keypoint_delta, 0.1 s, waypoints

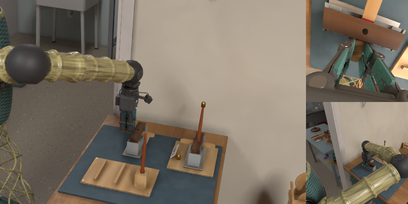R -25 873 1565, 0 100 0, -21 0 -98, 19. Camera 959, 4 43 90, 100 -8 0

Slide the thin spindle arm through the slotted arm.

R499500501503499515497499483
